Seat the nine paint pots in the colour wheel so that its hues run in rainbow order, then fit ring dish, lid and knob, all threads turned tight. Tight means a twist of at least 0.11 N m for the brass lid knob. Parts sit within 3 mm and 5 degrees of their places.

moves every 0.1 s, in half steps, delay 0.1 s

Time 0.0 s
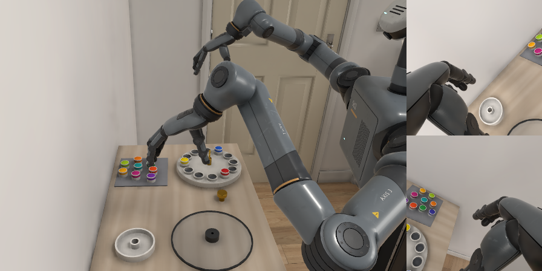C527 R515590534501600500401501514096t517487622i529606624m506607625r482607621e610578577 L494606421500600500599500486096t517513622i529394623m506393625r482393621e559604351

hold
B504500494
B512500479
R498502502 B522499461
L492504507 B529499449
R495506509 B529499449
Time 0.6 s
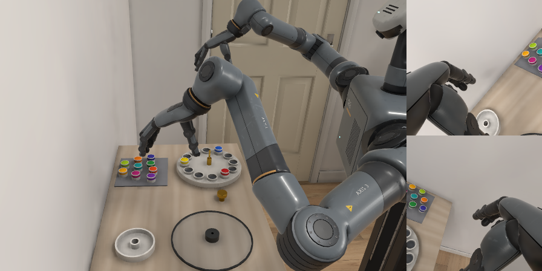C527 R516590545500600501402500522096t517487622i529606624m506607625r482607621e612578579 L486605433500600500598500478096t517513622i529394623m506393625r482393621e549604356

L499500504 B523499460
B513500477
R508492492 L508494492
R504494491 L506496490
hold
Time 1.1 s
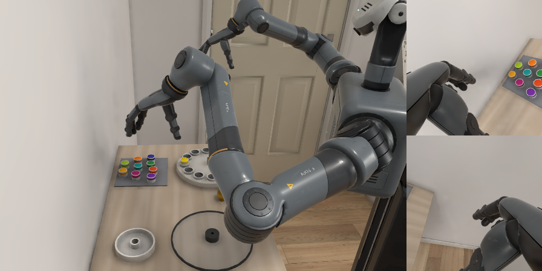C527 R518590559501600500405501531096t517487622i529606623m506607625r482607621e619578584 L476606452500600499595500469096t517513622i529394623m506393625r482393621e528604371

hold
hold
hold
hold
hold
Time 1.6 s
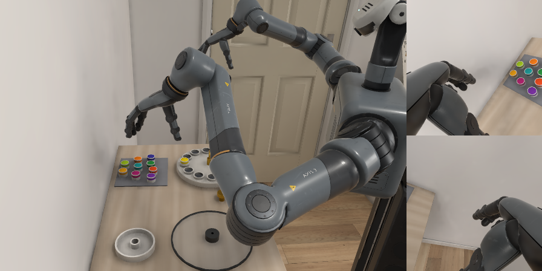C527 R517590558501600500405501531096t517487622i529606624m506607625r482607621e618578584 L477606450500600500595500469096t517513622i529394623m506393625r482393621e529604370

hold
hold
hold
Lr501511502
Lr504542495
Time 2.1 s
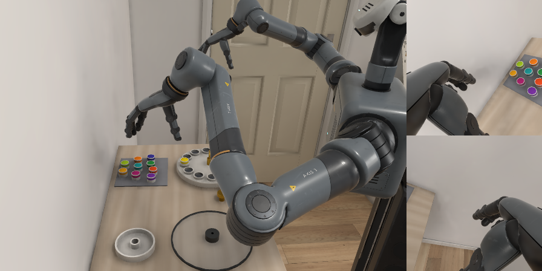C527 R517590558501600500405501531096t517487622i529606623m506607625r482607621e618578584 L476606451500600500595500469096t517513622i529394623m506393625r482395622e529604370

Lr505563468
Lr504552450
Lr501524456
hold
Lr500501493
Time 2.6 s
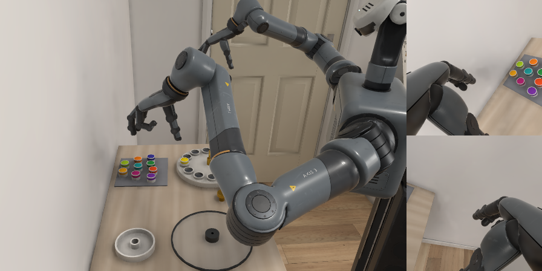C527 R517590558501600500405501531096t517487622i529606624m506607625r482607621e618578584 L476606451500600500595500469096t517513622i529394623m506393625r487460573e529604370

Lm500501500r500499495
L494504512t500494502i499506501m500506500
L489508531t500489502i499511501m500512500
L480516554t500488502i499511501m500512500
L471524572t500488500i499512500m500512500
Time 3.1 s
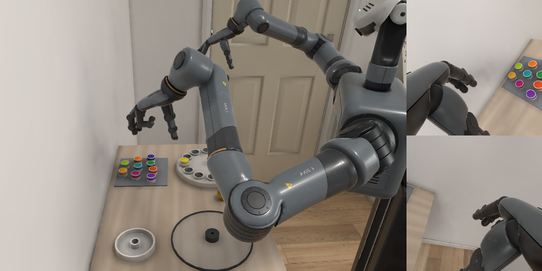C527 R518590558501600500405501531096t517487622i529606624m506607625r482607621e618578584 L475607455500600500595500469086t517505624i528403625m506402625r487460567e527604373

L467532581500498500500t500491499i499512500m500512500
L466538586t500491499i499511500m500512500
L466542586500498502500t500489500i499511500m500512500
L466546586t500487500i499511500m500512500
L468550583t500488500i500505500m500505500
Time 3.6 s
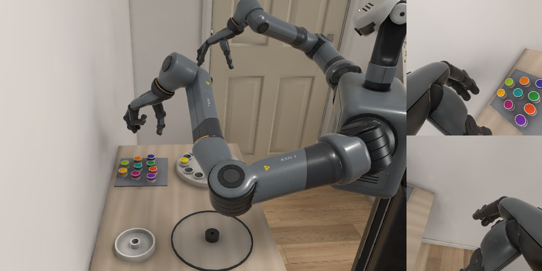C527 R517590558501600500405501531096t517487622i529606623m506607625r482607621e618578584 L464618480501600499596499470048t517487624i526422625m506422625r487460567e520606395

L469554581t500497500i500505500m500505500
L469560579501498504500t500498500
L470566575
L474572567t500489499i500506499m500505499r500500498
L477578561t500499500i500501500m500501500r500501500
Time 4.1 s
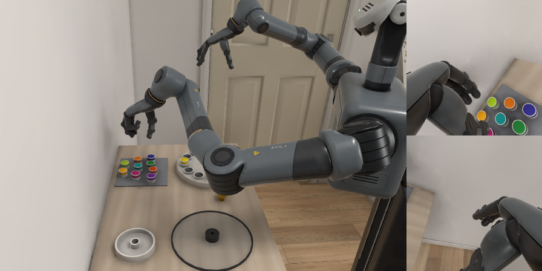C527 R517590559501600500405501531096t517487622i529606624m506607625r482607621e618578584 L457632499500600499596499471037t517481624i526427625m506427625r487459567e519608411

L481580550t499500500i500499500m500499500r500500501
L486578536t500503500r500500501
L492566520e509516521
L496552509
L498530500
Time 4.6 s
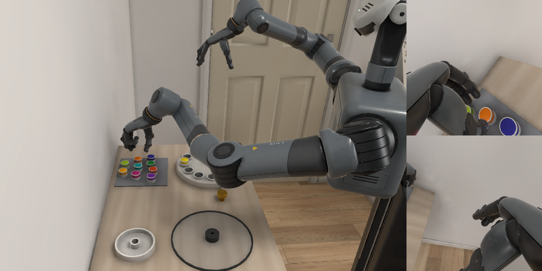C527 R517590559501600500405501531096t517487622i529606624m506607625r482607621e618578584 L452653509500600500596500472035t517479623i526427625m506427625r487460567e522613424

L500512498
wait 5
L500500498
hold
hold
L500502500
L497512497
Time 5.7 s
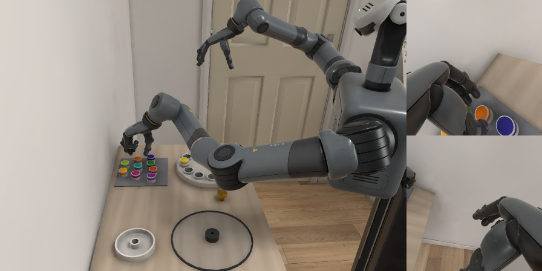C527 R517590558501600500405501531096t517487622i529606623m506607625r482607621e618578584 L452655509500600500596500472035t517479623i526427625m506427625r487460567e523614424

L495524495
L497528495
L500526498
L500518500
L500510500
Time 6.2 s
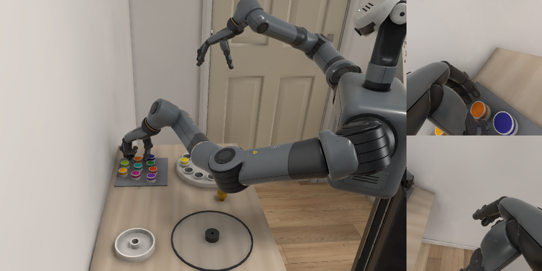C527 R517590558501600500405501531096t517487622i529606624m506607625r482607621e618578584 L451660508500600500596500472035t517479623i526427625m506427625r487460567e523616424

L500504500
hold
hold
hold
Lt500495500i499506500m500505500
Lt500489500i499511500m500511500
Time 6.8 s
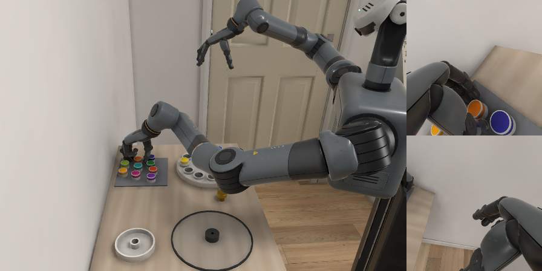C527 R517590558501600500405501531096t517487622i529606624m506607625r482607621e618578584 L451662508500600500596500472035t517479623i526427625m506427625r487460567e524616424

Lt500497500i500502500m500501500
Lt500493499i500503499m500503499r500500498
Lt501491497i500504498m500503498r500500497
Lt501491498r500500497
L500490500t501494499m500503499r500500497
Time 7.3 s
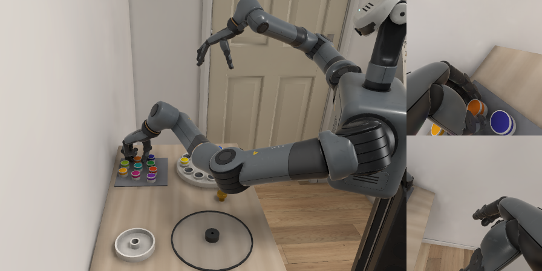C527 R517590558501600500405501531096t517487622i529606624m506607625r482607621e618578584 L451662508500600500596500472021t517471623i525433624m506433624r487460564e524616424

L500470500r500500497
L513452495500508500500t501493498r500500497
L533444484500520500500t501492498m500503499r500500497
L557450472500526500500i500505499r500500497e489498427
L574464465500530498500m500504499e495504417
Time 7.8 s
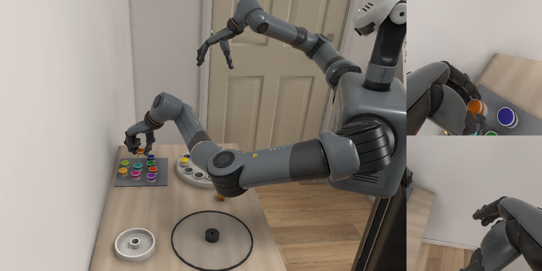C527 R517590559501600500405501531096t517487622i529606623m506607625r482607621e618578584 L456651506499600501593501463021t517471623i525433624m506434624r487460560e522615419

L585478460500532498500r500499498e503512415
L589486459500532498500e509514416
L591492459500532498500e515512421
L591496459500532498500r500499499e517508424
L593500458500532498500
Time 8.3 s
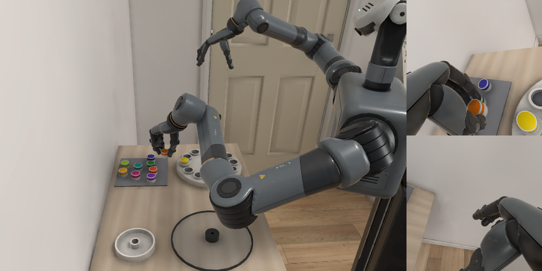C527 R517590558501600500405501531096t517487622i529606624m506607625r482607621e618578584 L482647494499600501576501435021t517471623i525433624m506434624r487458557e524618392

L593504458500532498500
L586508462500532498500
L576514464500528498500
L558524474499522496500
L532530487498514498500
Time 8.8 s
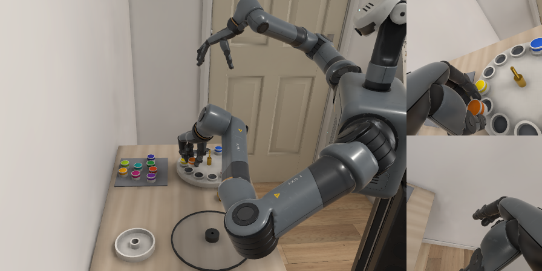C527 R518590558501600500405501531096t517487622i529606624m506607625r482607621e618578584 L504650484499600501556501417021t517471623i525433624m506434624r487458557e531620376

L511526495
L502514500500502498500
hold
hold
hold
hold
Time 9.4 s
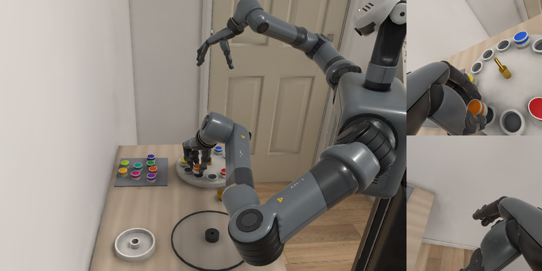C527 R518590558501600500405501531096t517487622i529606624m506607625r482607621e618578584 L505653484500600500554500416021t517471623i525433624m506434624r487458557e532621375

L506500499
L509500496498500502500
L507504496499500504500
L503508497499500504500
L500510500498500502500
L500510500
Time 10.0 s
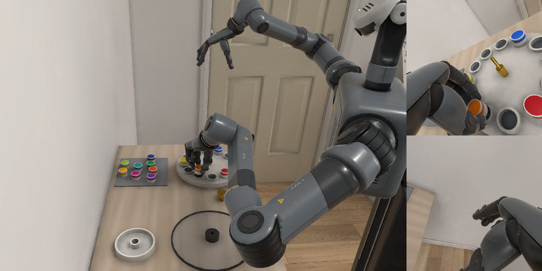C527 R518590558501600500405501531096t517487622i529606624m506607625r482607621e618578584 L506654483498600499554501416021t517471623i525433624m506434624r487458557e533621375

L500510500
L502510500
L502510500
L500510500
hold
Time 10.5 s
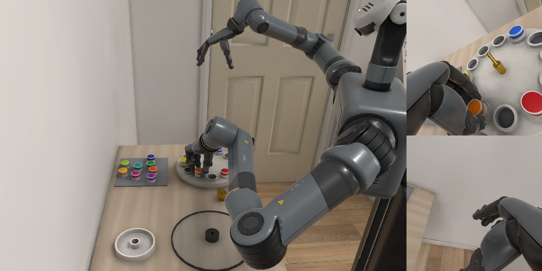C527 R517590558501600500405501531096t517487622i529606624m506607625r482607621e618578584 L506657483497600499554500416021t517471623i525433624m506434624r487458557e533623375

hold
hold
L500500500t500496499i500502499m500502499
L500502500t500501500i500501500m500501500
L500500500i500499500m500499500
L500496500t500501500i500498500m500498500
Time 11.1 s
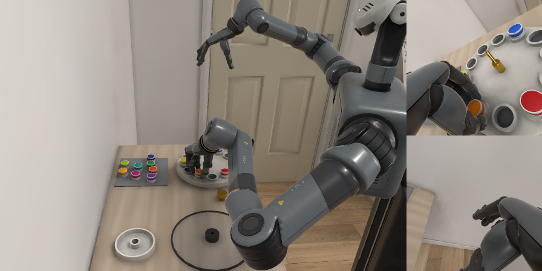C527 R518590558501600500405501531096t517487622i529606623m506607625r482607621e618578584 L506658483497600499554501416023t517473623i525433624m506434624r487458557e534623375

L500484500t500501500i500497500m500497500
L496468501498500502500t500503500i500497500m500497500
L473458508497500505500t500504500i500497500m500496500
L444460515495498505500t500504500i500497500r500501504
L419468523495498505500t500503500m500497500r500502506
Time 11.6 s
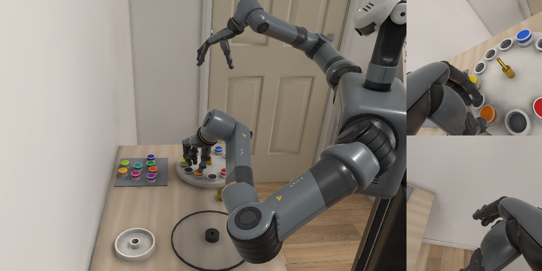C527 R518590558501600500405500531096t517487622i529606624m506607625r482607621e618578584 L502651484495600497554500416031t517476623i526429624m506429624r487458557e531620376

L404480528494500508500r500502507
L398488530494500510500t500502501m500499501r500501506
L398494530494498510500e474476555
L398500530494498510500
L396504530494500512500
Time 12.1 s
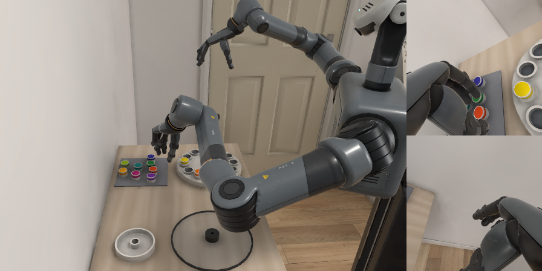C527 R517590558501600500405501531096t517487622i529606624m506607625r482607621e618578584 L475646492489599491555499417036t517480624i526427624m506427625r487460566e523614390

L396510530494500512500r500500501
L400516527494498510500
L407524525496498509500
L419530523497500507500
L444532515
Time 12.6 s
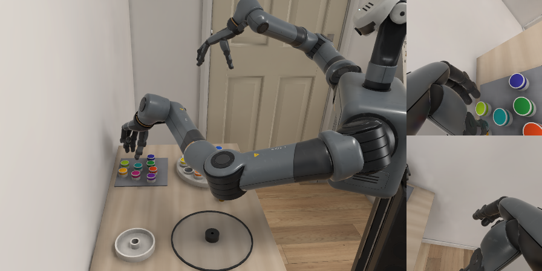C527 R517590559501600500405501531096t517487622i529606623m506607625r482607621e618578584 L448650499482597486556499417036t517480624i526427624m506427625r487460567e519610410

L469530507
L486520501501500504500
hold
L500502498
hold
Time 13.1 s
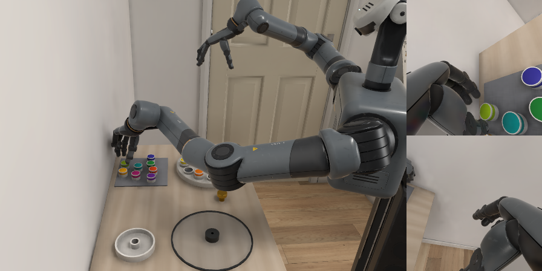C527 R517590558501600500405501531096t517487622i529606623m506607625r482607621e618578584 L442655501480597486556500417036t517480624i526427624m506427625r487460567e520610418

L500504500
L500512500
L502522498
L502526498
L500526500
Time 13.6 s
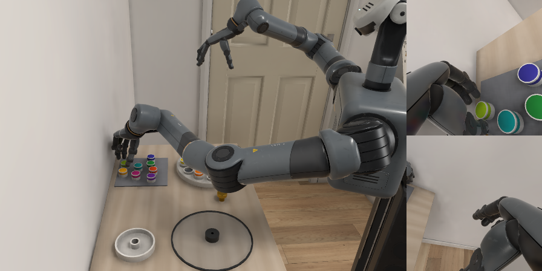C527 R517590558501600500405501531096t517487622i529606623m506607625r482607621e618578584 L442658501480597486556500417036t517480624i526427624m506427625r487460567e521611418

L500520500
L500512500
hold
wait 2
Lt500493500i500505501m500506500
L500500500t500488500i499510501m500511500
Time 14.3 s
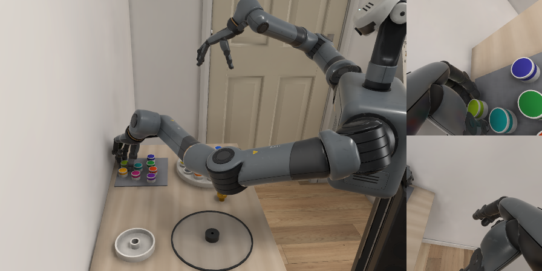C527 R517590558501600500405501531096t517487622i529606623m506607625r482607621e618578584 L441662501480597486556500417036t517480624i526427624m506427625r487460567e521613418

Lt500496499i500501500m500502499
Lt501492498i500504499m500504499r500499498
Lt501489497i500505498m500504498r500500497
hold
L502486500r500500497
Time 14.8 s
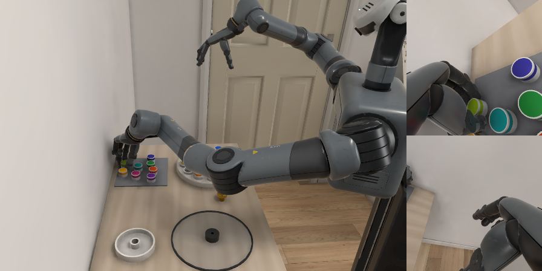C527 R517590558501600500405501531096t517487622i529606624m506607625r482607621e618578584 L441662501480597486556500417021t517471623i525432625m506434624r487460565e521613418

L502464500i500506499m500504499r500500497
L517448504r500500497
L548446512r500500497e491484469
L575456516500502500500
L595468521r500499497
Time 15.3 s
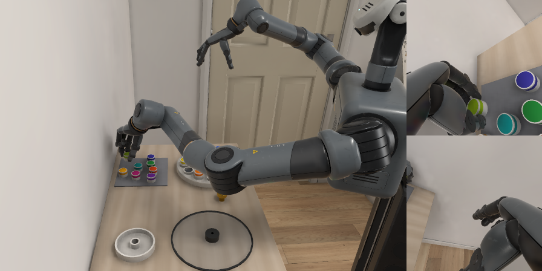C527 R517590559501600500405501531096t517487622i529606623m506607625r482607621e618578584 L449652502479597486556500417021t516471623i525433625m506435624r487460560e520610412

L604482523
L606490525
L608496522500502498500m500504498r500499499
L608500524
L604508523500502498500e506514501
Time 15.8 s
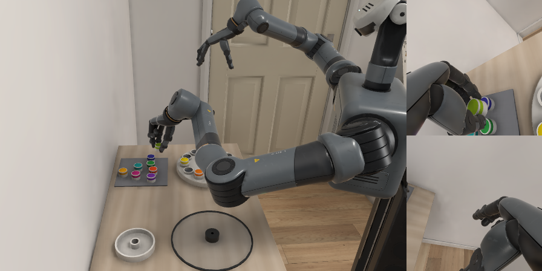C527 R517590559501600500405501531096t517487622i529606623m506607625r482607621e618578584 L474648508479597487555500416021t516471623i525433625m506435624r487459558e521614408

L595512521
L573520516
L541530509
L515526503
L504514501
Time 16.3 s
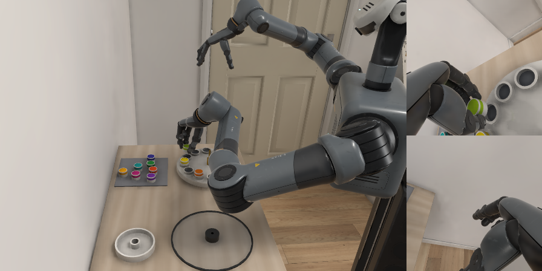C527 R518590559501600500405501531096t517487622i529606623m506607625r482607621e618578584 L495653512479597487554500416021t516471623i525433625m506435624r487458557e523619409

hold
L500500500
hold
L497502497503500497500
L494504493507500494500
L494506493507500494500
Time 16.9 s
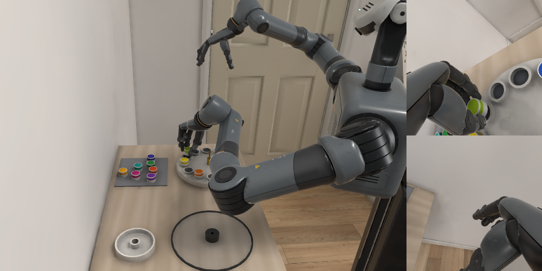C527 R517590559501600500405501531096t517487622i529606624m506607625r482607621e618578584 L495655512481597488554500416021t516471623i525433625m506435624r487458557e523620407

L497508497
L500508500
L500506500
L500506500
L500508500
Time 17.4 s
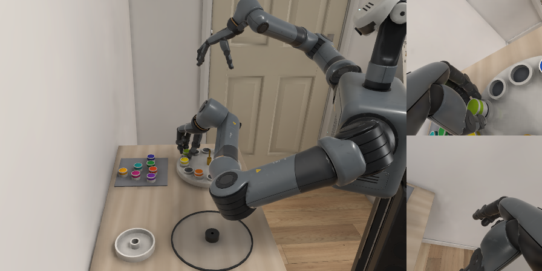C527 R517590559501600500405501531096t517487622i529606624m506607625r482607621e618578584 L495657511483598490554501416021t516471623i525433625m506435624r487458557e524621406

hold
L500506500
hold
hold
Lt502493498i500504499m500503499r500499499
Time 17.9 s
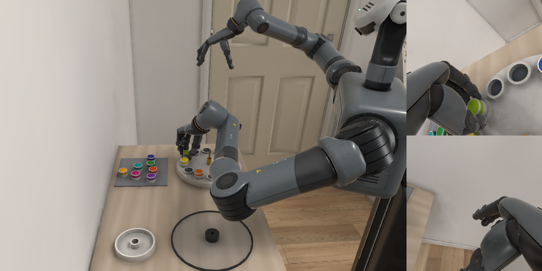C527 R518590558501600500405501531096t517487622i529606624m506607625r482607621e618578584 L495658511483598490554501416021t516471623i525433625m506435624r487458557e524622406

L500504498t501498500i500501500m500501500r500500499
Lt500501500i500499500m500499500r500501500
L500498500t499501500i500499500r500501501
L500486500t500502500i500498500m500498500
L493470497502498498500t500502500i500497500m500497500
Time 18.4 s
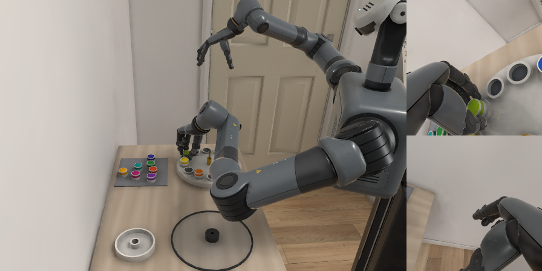C527 R518590558501600500405501531096t517487622i529606623m506607625r482607621e618578584 L495658511483598490554501416024t516473624i525432625m506434624r487458557e524622406

L469462489505494495500t500506500i501495500m500494500r500500501
L442464479506490490500t500505500r500501505
L417476470508486488500m500496501r500501505
L402486465508484488500r500501506
L395496463508484488500r500500505e492480492
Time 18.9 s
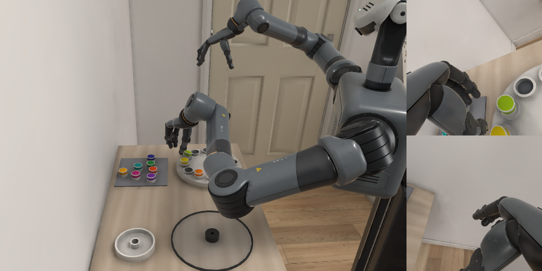C527 R518590558501600500405501531096t517487622i529606624m506607625r482607621e618578584 L481649507491599494561501421035t516479624i526427625m506428624r487459562e522617404

L397504464509484488500
L406512466508488492500r500500502
L420518471505494495500
L442522480502496498500
L467524489
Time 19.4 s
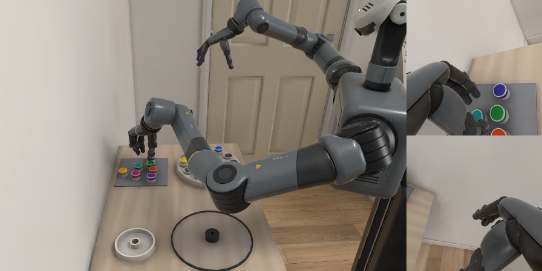C527 R517590558501600500405501531096t517487622i529606624m506607625r482607621e618578584 L456652498501600500569499428036t516479624i526427625m506427625r487460566e521614406

L486516493
L498506498
hold
hold
L502512500
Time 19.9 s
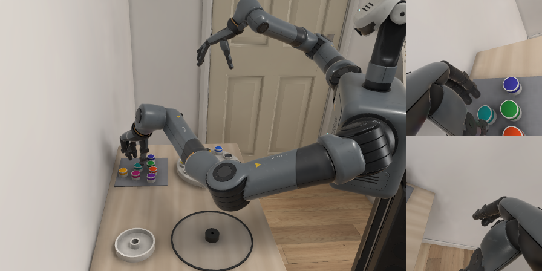C527 R517590558501600500405501531096t517487622i529606623m506607625r482607621e618578584 L453654497500600500570500428036t516479624i526427625m506427625r487460566e521615406

L504524499
L504528499
L500524500
L500520500
L500512500
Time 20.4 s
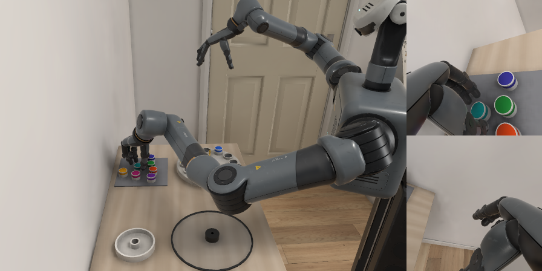C527 R517590558501600500405501531096t517487622i529606623m506607625r482607621e618578584 L453660497500600500570500428036t516479624i526427625m506427625r487460566e522617407

L500506500
hold
hold
hold
Lt500494500i499507500m500506500
L500498500t500489500i499512500m500511500
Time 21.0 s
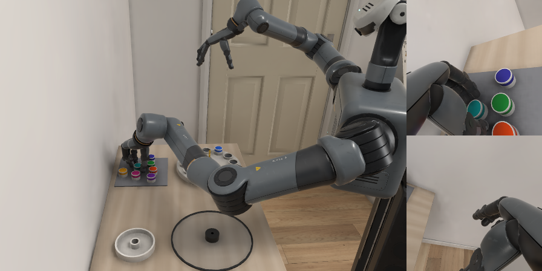C527 R517590558501600500405501531096t517487622i529606624m506607625r482607621e618578584 L453662497500600500570500428036t516479624i526427625m506427625r487460566e522618407

Lt501496499i500502499m500502499
Lt500499500i500502500m500502500
Lt501498499i500504499m500502499
Lt501493499i499507499m500505499r500500498
Lt501489497i499508498m500506498r500500497
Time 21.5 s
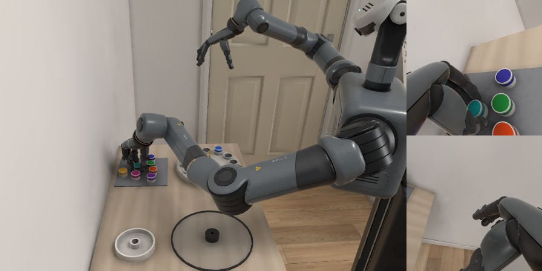C527 R517590558501600500405501531096t517487622i529606624m506607625r482607621e618578584 L453662497500600500570500428023t517474623i525434625m506434624r487460566e522618407

Lt501492498i500505499m500503499
L502488500r500500497
L500466500500502500500r500500497
L514450507500504500500
L541444519500506500500r500500497
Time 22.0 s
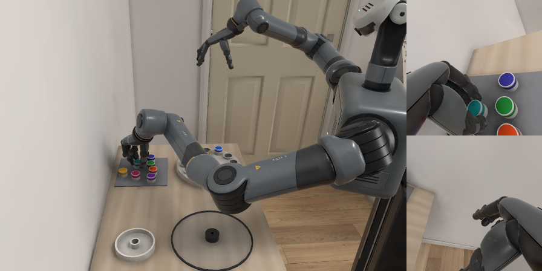C527 R517590558501600500405501531096t517487622i529606624m506607625r482607621e618578584 L455655498500600500569500427021t517473623i525435625m506435624r487460561e522616406

L569452531500508500500
L585466540500508500500e499496494
L592480544500508500500t501491498m500504499r500499498
L594486544500508500500t501490498i500506499
L599492545500508498500r500499498
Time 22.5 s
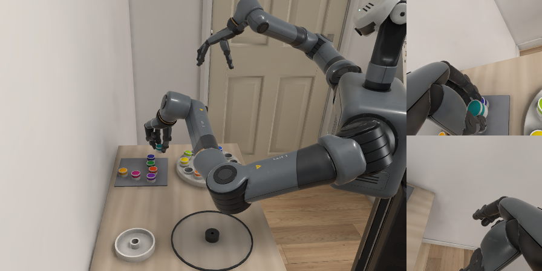C527 R517590558501600500405501531096t517487622i529606624m506607625r482607621e618578584 L477647508499600500563500422021t517473623i525435625m506435624r487459558e522616405

L597496546500510498500r500499499
L599500545500510500500r500499499
L597504546500508500500i500506498r500499499
L592508543500508498500
L583514538500508498500
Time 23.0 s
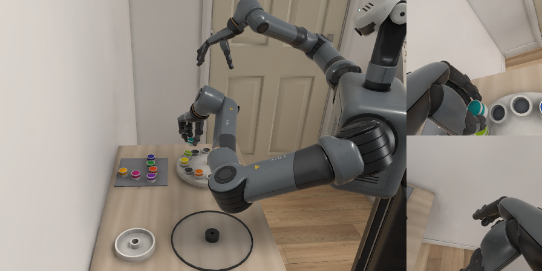C527 R517590558501600500405501531096t517487622i529606623m506607625r482607621e618578584 L501647519500600500557500418021t517473623i525435625m506435624r486457556e523619410

L562524529500508500500
L534530515e506510507
L512526506
hold
L500504500
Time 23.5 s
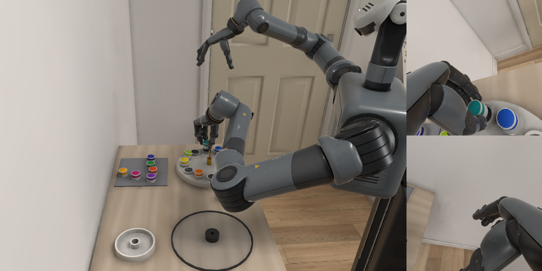C527 R517590558501600500405501531096t517487622i529606623m506607625r482607621e618578584 L512654524500600499554500416021t517473623i525435625m506435624r486457556e525623415

hold
hold
L500502498502500502500
L502506498
L502510498500500502500
L500510500
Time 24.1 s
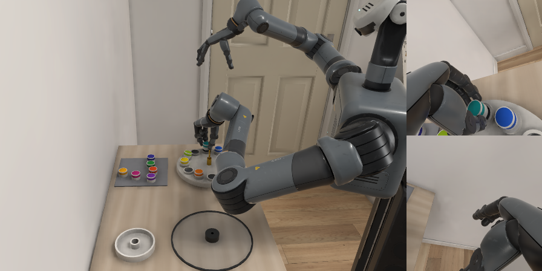C527 R517590558501600500405501531096t517487622i529606624m506607625r482607621e618578584 L512655524499600501554501416021t517473623i525435625m506435624r486457556e525624414

L500508500
L500508500
L500510500
L500510500
hold
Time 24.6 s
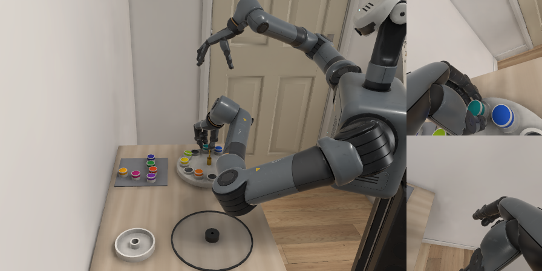C527 R517590558501600500405501531096t517487622i529606623m506607625r482607621e618578584 L512658524499600500554501416021t517473623i525435625m506435624r486457556e526625414

hold
Lt500492498i500505499m500503499
L500504500t500497500i500502500m500501500
Lt500501500i500499500m500499500
L500500500t500501500m500498500
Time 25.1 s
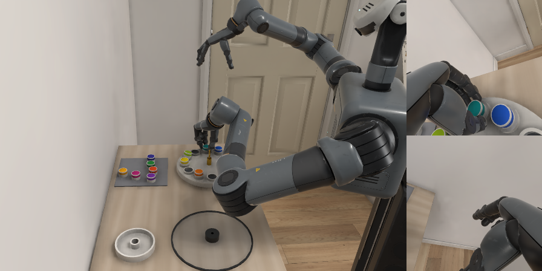C527 R518590558501600500405501531096t517487622i529606623m506607625r482607621e618578584 L512658524498600501554501416022t516474624i525435625m506436624r486457556e526625414

L500488500498500502500t500501499i500498499m500497500
L500474500497498505500t500502500i500497500m500497501
L495466495491490514500t500506500i501493500m500494500r500501502
L488468491485484522500t500505500r500501505
L480478486483484526500t500503500m500496500r500503506
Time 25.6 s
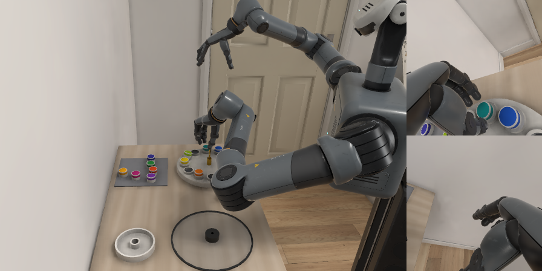C527 R517590558501600500405501531096t517487622i529606623m506607625r482607621e618578584 L511652523491599495558501418032t516478623i526429625m506430624r487458557e525623416

L473486482485484526500m500498500r500502506
L463492474488488519500r500501505
L454496468492492512500r500500504
L456502469
L467506475e495494477
